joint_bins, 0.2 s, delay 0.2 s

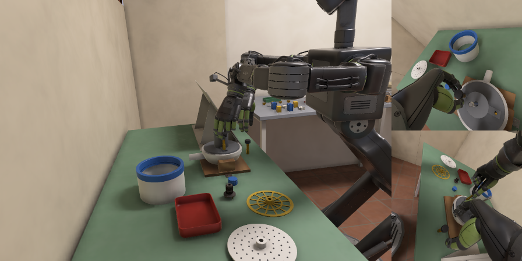R joints 96 39 -99 126 73 -50 30, 372 -12 126, 0 0 -100, 44 90 0, 68, tips 15 5 124, 24 89 126, 6 89 126, -10 40 66, -22 39 59. L joints 96 31 -93 109 71 -103 139, 478 119 143, 4 -23 -97, -49 -85 18, 22, tips 15 -28 125, 24 -64 126, 6 -65 126, -10 -40 66, -21 -39 60. Torso joints 393. Base. Camera 519 1033 457, 6 -95 -31, -100 -4 -7

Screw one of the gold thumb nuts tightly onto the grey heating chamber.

128 128 128 128 128 128 128 181 128 128 128 128 128 128 128 128 128 128 128 128 128 128 128 132 126 123 125 135 129 137 11 128 117 125 127 131 126 127 135 127 128 127 127 128 128 126 128 128 128 128
